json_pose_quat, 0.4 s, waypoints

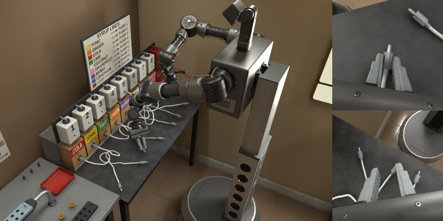R 433 -97 208, -31 -31 -90, -71 71 0, 29. L 449 287 18, -52 30 -80, 49 87 0, 17. Camera -325 1288 1295, 41 -67 -62, -84 -53 1
{"right": {"position": [0.433, -0.097, 0.208], "rotation": [0.205, 0.373, -0.901, 0.085], "gripper": 0.029}, "left": {"position": [0.449, 0.287, 0.018], "rotation": [0.308, -0.241, -0.917, -0.082], "gripper": 0.017}}

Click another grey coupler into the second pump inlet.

{"right": {"position": [0.434, -0.099, 0.208]}, "left": {"position": [0.449, 0.288, 0.030], "rotation": [0.307, -0.242, -0.917, -0.082], "gripper": 0.000}}
